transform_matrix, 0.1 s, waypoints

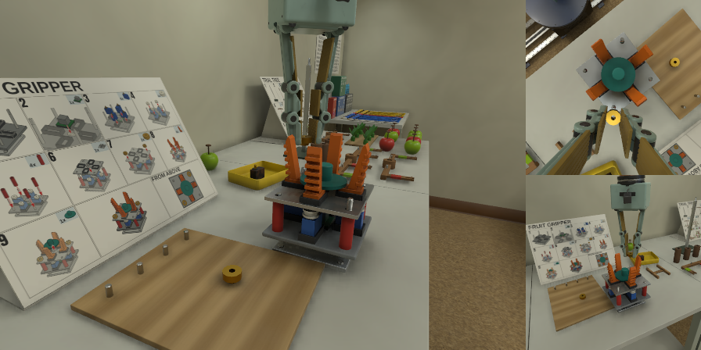R 700 -426 185, -1 2 -100, 95 33 -1, 24. Base. Camera 758 120 278, 3 -95 -31, -100 -3 2
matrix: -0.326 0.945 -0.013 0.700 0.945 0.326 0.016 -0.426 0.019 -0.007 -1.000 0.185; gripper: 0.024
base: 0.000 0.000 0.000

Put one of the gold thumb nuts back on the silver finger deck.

matrix: -0.341 0.940 -0.003 0.700 0.940 0.341 0.004 -0.425 0.004 -0.001 -1.000 0.165; gripper: 0.000
